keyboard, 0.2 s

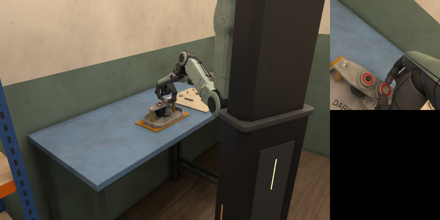R -5 513 1266, 0 100 0, -75 0 67, 15, tips 23 33 129, 24 78 130, 8 55 76, -13 51 67. Base. Camera 593, -1 40 91, 100 2 0

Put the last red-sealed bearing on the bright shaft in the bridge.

> x15 thumb -1 -2 1 index -1 3 1
